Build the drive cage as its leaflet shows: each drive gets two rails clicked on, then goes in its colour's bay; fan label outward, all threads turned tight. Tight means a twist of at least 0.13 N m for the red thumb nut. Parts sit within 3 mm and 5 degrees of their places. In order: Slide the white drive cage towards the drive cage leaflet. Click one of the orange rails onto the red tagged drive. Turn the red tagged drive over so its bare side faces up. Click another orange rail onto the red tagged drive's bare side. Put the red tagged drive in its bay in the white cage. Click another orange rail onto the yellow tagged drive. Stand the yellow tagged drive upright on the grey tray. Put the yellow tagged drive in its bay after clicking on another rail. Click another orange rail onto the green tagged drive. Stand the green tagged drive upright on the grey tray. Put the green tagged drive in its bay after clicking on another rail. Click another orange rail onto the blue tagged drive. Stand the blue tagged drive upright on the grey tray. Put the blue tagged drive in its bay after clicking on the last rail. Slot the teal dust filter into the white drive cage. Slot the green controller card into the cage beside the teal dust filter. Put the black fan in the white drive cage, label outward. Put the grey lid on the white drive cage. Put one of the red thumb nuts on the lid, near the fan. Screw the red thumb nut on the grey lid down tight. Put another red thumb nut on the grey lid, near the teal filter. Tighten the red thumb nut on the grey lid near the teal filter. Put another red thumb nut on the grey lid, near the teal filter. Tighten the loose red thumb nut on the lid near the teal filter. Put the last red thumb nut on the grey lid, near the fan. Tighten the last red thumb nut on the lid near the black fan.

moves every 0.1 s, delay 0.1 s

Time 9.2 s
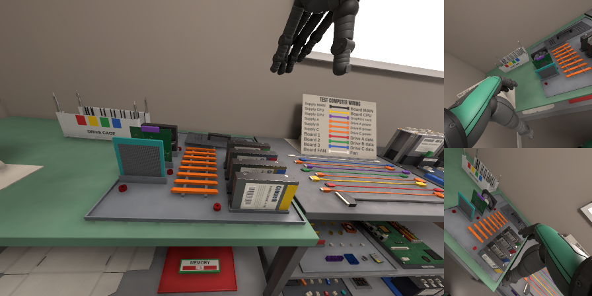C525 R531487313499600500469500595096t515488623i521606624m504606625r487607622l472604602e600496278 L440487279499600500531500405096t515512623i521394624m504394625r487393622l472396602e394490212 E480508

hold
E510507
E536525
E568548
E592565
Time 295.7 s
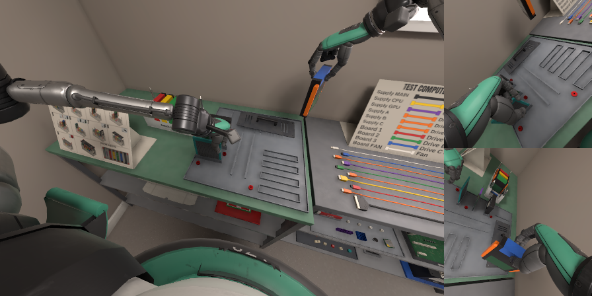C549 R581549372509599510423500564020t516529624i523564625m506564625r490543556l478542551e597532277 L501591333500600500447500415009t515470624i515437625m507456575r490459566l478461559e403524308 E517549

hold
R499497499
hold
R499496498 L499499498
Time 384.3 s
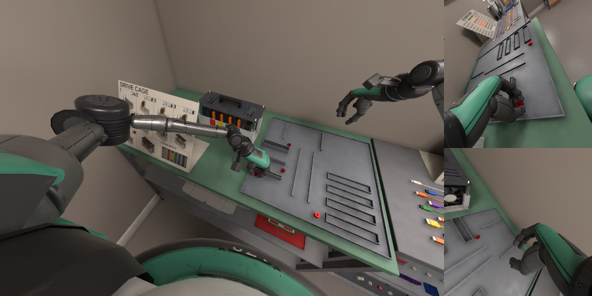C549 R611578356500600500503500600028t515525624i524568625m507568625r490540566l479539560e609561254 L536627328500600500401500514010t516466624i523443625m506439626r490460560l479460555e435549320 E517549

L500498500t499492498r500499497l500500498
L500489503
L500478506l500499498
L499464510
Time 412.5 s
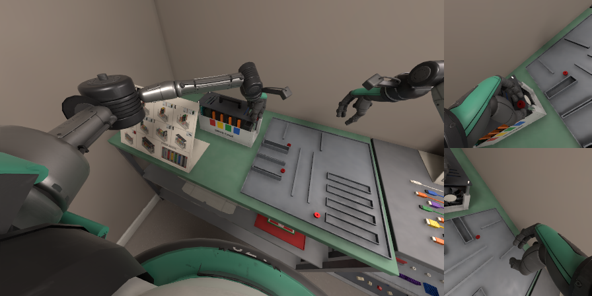C549 R611579356500600500503500600028t515525624i524568625m507568625r490540566l479539560e609561254 L538591374500600500460500408025t515473625i524433626m506434626r490460565l479461558e446540323 E517549

L500500501500440501500t500498500i500502500m500501500l500500501e556499494
L500500500500444501500t500494500i500507500m500506500
L500501499500450501500
L499502498499456501500t500499500i500507500m500506500e555492480
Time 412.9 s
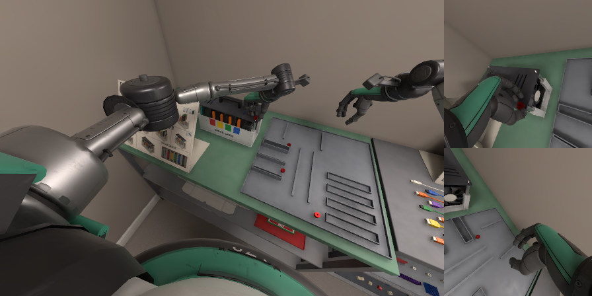C549 R611578356500600500503500600028t515525624i524568625m507568625r490540566l479539560e609561254 L538590374501600500543500410021t515472625i524436626m507435626r490460566l479461560e467540321 E517549

L498501498499473501500i500507499m500506499
L499499499500493501500i500507499m500506499
L499501499500516501500i500506499m500501499
L500500499500536501500t500497499i499502500m499501499e457500518
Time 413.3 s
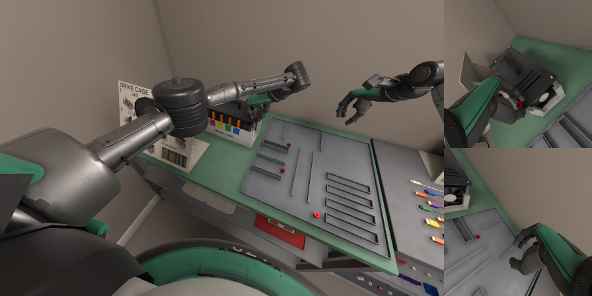C549 R611579356500600500503500600028t515525624i524568625m507568625r490540566l479539560e608561254 L538591374500600500575500434013t515471625i524445625m507441626r490460566l479461560e481539315 E517549

L500501498499547500500t500491498i499501499m499503499r500500499l500500499
L500500498499554500500t500487496i498503498m499505498r500500497l501500497
L500500498499558500500t500485496i498506498m500507498
L499500499499559500500i499506497r500500497
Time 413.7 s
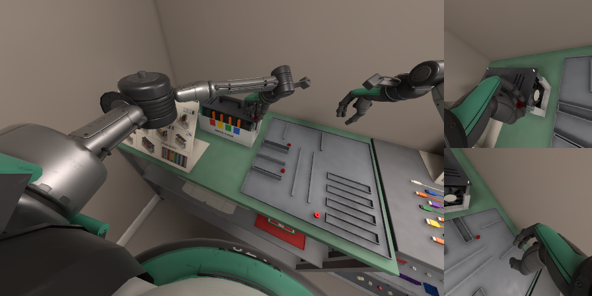C549 R611579356500600500503500600028t515525624i524568625m507568625r490540566l479539560e609561254 L538591374499600500520500402010t516469624i524445625m506442625r490460565l479461558e461539322 E517549

L499499499499557499500t499488496i499507497m500507497r500500497l501500497
L498499499500553499500e469500499
L498499500500549499500t498489497r500500497
L498499501500546499500r500500497l500500498
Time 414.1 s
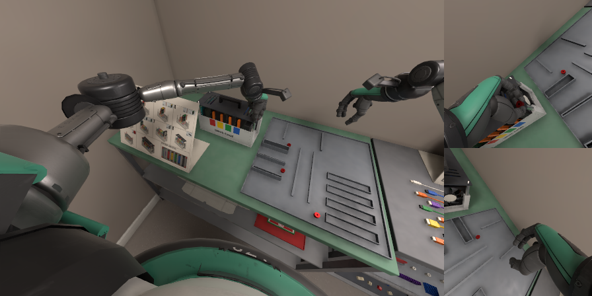C549 R611579356500600500503500600028t515525624i524568625m507568625r490540566l479539560e609561254 L538591373499600500440499420009t516467624i524445625m506442626r490460561l479461555e443539323 E517549

L498499501499544499500
L498499501499544499500
L498499502500545499500r500499498l500499499
L498499502500546500500
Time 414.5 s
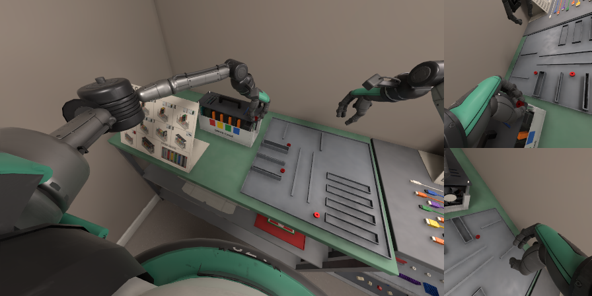C549 R611579356500600500503500600028t515525624i524568625m507568625r490540566l479539560e609561254 L538592373499600500403499476009t516467624i524445625m506442625r490460559l479461553e444542323 E517549

L499499502499533499500
L499499502499514499500t498489497r499499499l500499499
hold
hold
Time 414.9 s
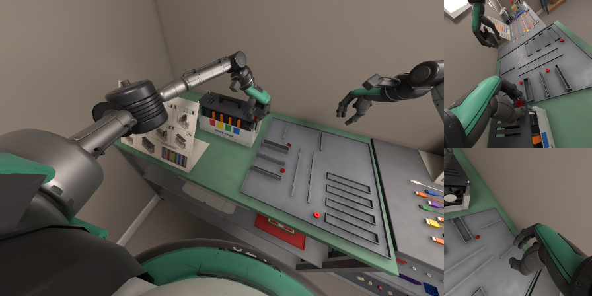C549 R611579356500600500503500600028t515525624i524568625m507568625r490540566l479539560e609561254 L538591373500600500403500523009t516467624i524445625m506442625r490459557l479460552e456543322 E517549

L499500500500500500500t497489496r500498499l500499499
hold
hold
hold
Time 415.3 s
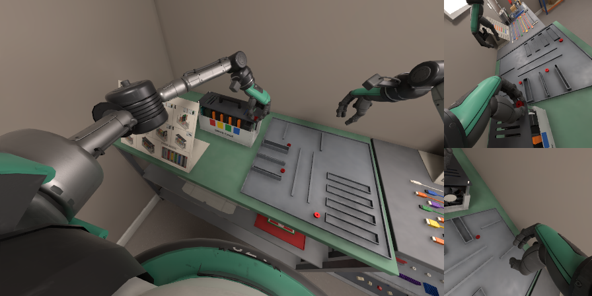C549 R611579356500600500503500600028t515525624i524568625m507568625r490540566l479539560e609561254 L538592373500600500403500523009t515467624i524446625m506442625r490457556l478458551e456543322 E517549

L500500500
hold
hold
hold
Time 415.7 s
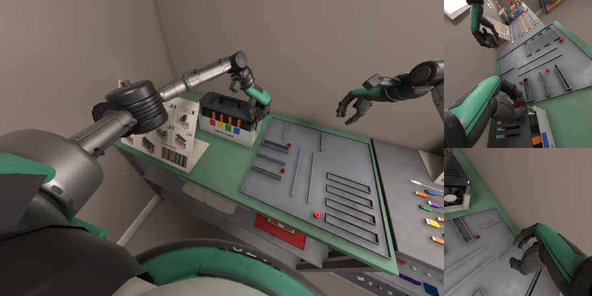C549 R611579356500600500503500600028t515525624i524568625m507568625r490540566l479539560e609561254 L538592373500600500403500523009t515468624i524446625m506442625r490457556l478458551e456543322 E517549

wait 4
Li498505498
L499499501t499495499i499503500m500503499
L499499503500496500500t500501500i501500500m500499500
L499498503500480500500i500499500
L499498502500463500500t500502500i500499499m500499500
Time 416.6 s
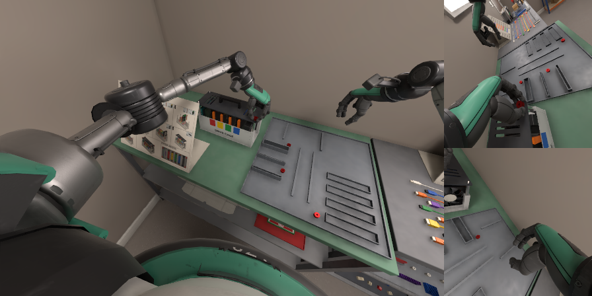C549 R611579356500600500503500600028t515525624i524568625m507568625r490540566l479539560e609561254 L538591373500600500401500517011t515469624i525445626m506441626r490457556l478458551e455543322 E517549

L499498501500455500500t500502500i499498499m500498500
L500498501500455499500t500503500i499498499m500497500
L501498501501456499500t500504500i499492500m500493500r500501502l500501501
L501500499500455500500t500502500i500491500m500494500r500502506l501502505
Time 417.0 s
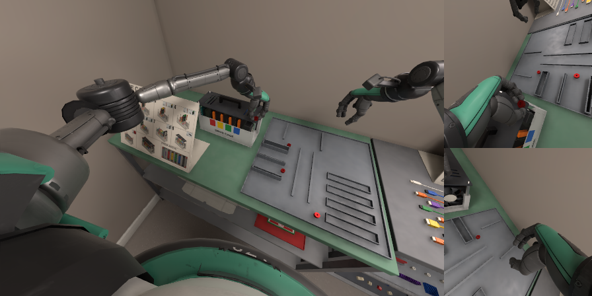C549 R611579356500600500503500600028t515525624i524568625m507568625r490540566l479539560e609561254 L538591374499600500408499461016t515471624i525441625m506439626r490457556l478458551e443542323 E517549

L501500499500454500500i499492500m500497500r500501505l500502504
L501500500500451500500i500497500r500501503
L501499500500446500500i500501500r500502503l501502503
L500500501500442501500r500502504e544499499
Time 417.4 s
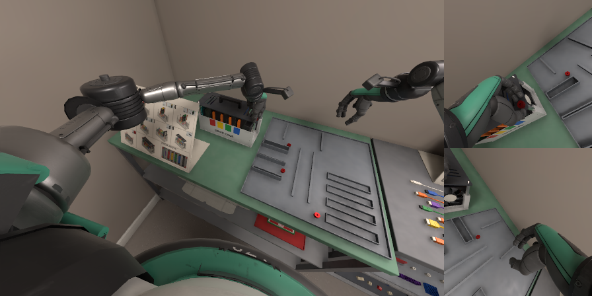C549 R611579356500600500503500600028t515525624i524568625m507568625r490540566l479539560e609561254 L538591374500600500454500411025t515473624i524432625m506434626r490459561l478460555e445541323 E517549

L500500500500440501500r500501503
L501500500500442501500t500495500i500503500m500505499r500499503l500499503
L500501499500449501500i500504501m500506500
L500502498500454502500t500499500i500504500e558491481
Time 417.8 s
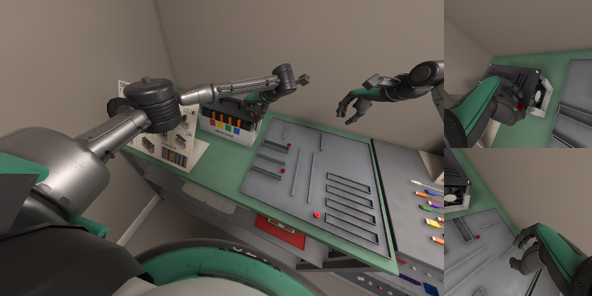C549 R611579356500600500503500600028t515525624i524568625m507568625r490540566l479539560e609561254 L538591375501600500547500412021t514472625i524435625m506436625r490460565l479462559e466541321 E517549

L499502498499467501500t501501500i500505500m500505500
Li500506500m500506500
L499500499500509501500
L500500499500530501500i500506500m500500499e462499515
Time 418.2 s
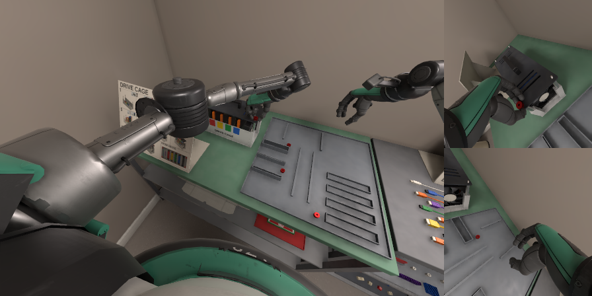C549 R611579356500600500503500600028t515525624i524568625m507568625r490540566l479539560e608561254 L538591374500600500575500434016t515472625i524441626m506442626r490460566l479461560e482539315 E517549

L500500499500543500500i500506500
L500500499499551500500i499506500
L500500499499556500500t500494499i499502499m500504500
L500500498499558499500t500489497i498503497m500507498r500500497l500500498
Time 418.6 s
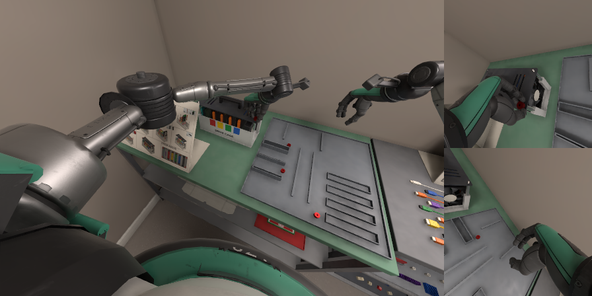C549 R611579356500600500503500600028t515525624i524568625m507568625r490540566l479539560e609561254 L538592374499600500518500402014t515472625i524446627m506441625r490460566l479461560e463539322 E517549

L500500498499558499500t501485496i498506496m500508497l501500497
L499499498500555499500r500500497e465499500
L499499499500550499500t500489497i498508497r500500497l501499497
L499499499500547499500t499490497i498509497r500500497
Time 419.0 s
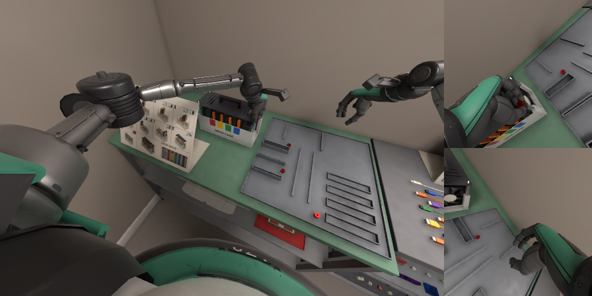C549 R611579356500600500503500600028t515525624i524568625m507568625r490540566l479539560e609561254 L538592373499600500438499421010t517468624i524444626m507443625r490460563l479461557e444539323 E517549

L499498500500545499500r500500497l500500498
L499499500499544499500m499507497r500500497l500500498
L498499500499545499500
L498499501499546500500t498490497r500499497l500499498
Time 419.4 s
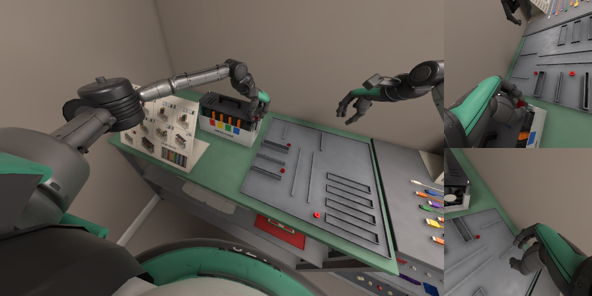C549 R611579356500600500503500600028t515525624i524568625m507568625r490540566l479539560e609561254 L538592373499600500405499469010t517468624i524444626m506443625r490460560l479460554e443541323 E517549

L498499501500540500500t499494498i499505498m500504498r500500499l500500499
L498499500500521499500t500499500i500501500m500501500r500500501l500500501
L498499501499498499500t500501500i500499500m500499500
L498498501499475500500t500502500m500498500
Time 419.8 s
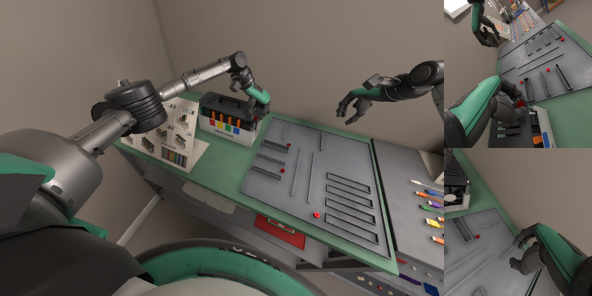C549 R611579356500600500503500600028t515525624i524568625m507568625r490540566l479539560e608561254 L538591373500600501402500521012t517469624i524442626m506443625r490460559l479460553e455543322 E517549

L498498501500460500500t500502500i499499500m500498500e463495502
L499498500500455500500t500503500i499499499m500498499
L500499500500456499500t499505500i500492499m500493500r500500502l500500501
L501499500500456499500t499503500i499491498m500493499r500500504l500500502e490496500
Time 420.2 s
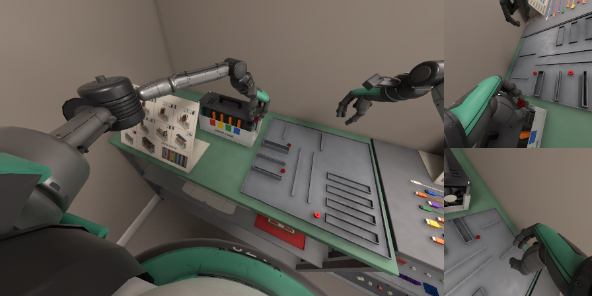C549 R611579356500600500503500600028t515525624i524568625m507568625r490540566l479539560e609561254 L538591374499600500407499464017t517472624i524439626m506440625r490460560l478460554e444541323 E517549

L502499500500454500500t499500500m500495500r500500504
L501500500500453500500t499499500i500498500r500500504l500500502
L501500500500450500500i500502500
L501500500500444500500l500500502e537498501
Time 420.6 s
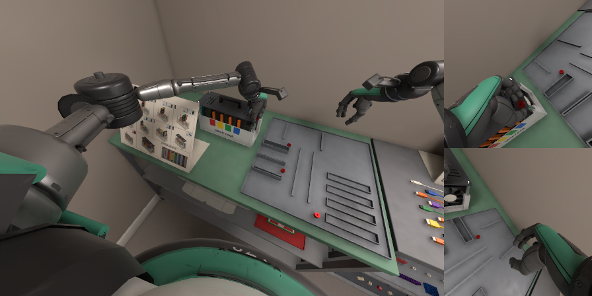C549 R611579356500600500503500600028t515525624i524568625m507568625r490540566l479539560e609561254 L538591374500600500451500413026t516473624i524431625m506434625r490460564l478460557e443539323 E517549

L501499501500441501500i500502500r500500501
L500499501500440501500i500499500l501501502
L500501500500444501500t500496500i500503500m500504500l501501502
L500502499500450502500i500504500e558499483
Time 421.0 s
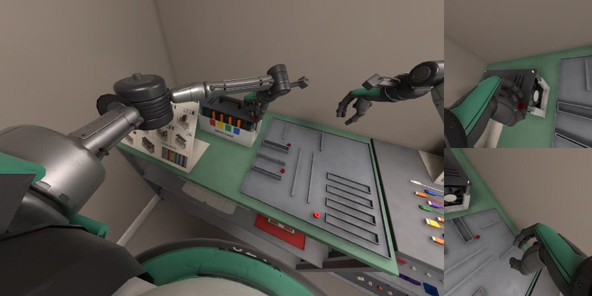C549 R611579356500600500503500600028t515525624i524568625m507568625r490540566l479539560e609561254 L538591375501600500535500406025t515473624i524433625m506434625r490460566l479461559e461540322 E517549

L499502498499456502500t500501500m500504500e557490480
L499501498499473501500i500504500m500504500
L500499499500493500500i500504500m500504500
L499500499500516500500t500501500i500504500m500504500
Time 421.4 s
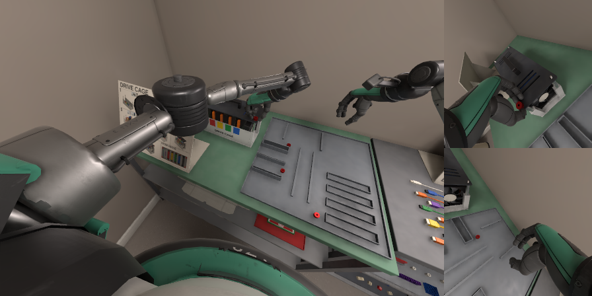C549 R611579356500600500503500600028t515525624i524568625m507568625r490540566l479539560e608561254 L538591374500600500576500435020t515473624i524438625m506439625r490460566l479461560e482537315 E517549

L499500499500534500500i500504500m500505500e457498518
L499500499499545500500i500504500m500499500
L500500499499553500500i500504500m500498500
L501499499500557500500i500504500
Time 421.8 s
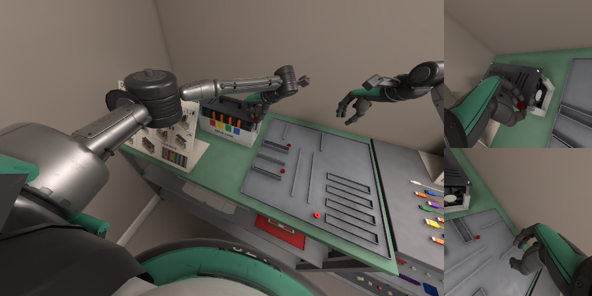C549 R611579356500600500503500600028t515525624i524568625m507568625r490540566l479539560e609561254 L538592374500600500532500405017t515474624i524443625m506442625r490460566l479461560e468537321 E517549

L500499498500559499500i500505500
L500499498499557499500t500495499i499501499m500502499
L499499499500552499500t500491498i499503498m500505498r500500498l500500498
L499499500500548499500t501487497i498506497m500506498r500500497l500500497
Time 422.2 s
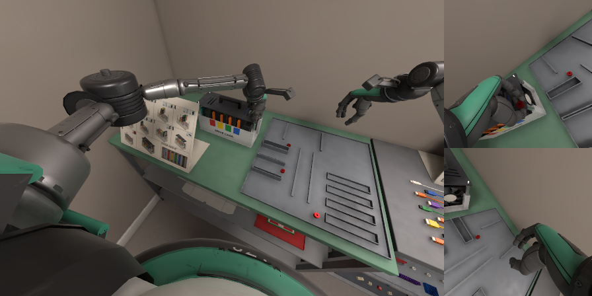C549 R611579356500600500503500600028t515525624i524568625m507568625r490540566l479539560e609561254 L538592374499600500450499414015t515472624i524443626m506441625r490460566l479461560e446538323 E517549

L499499500500545499500t501489497m500505498l501500497
L500499500500543499500i498509497m500505498r500500497l501499497
L499499501499542499500t500491498r500500497
L499499501499543499500l500500498
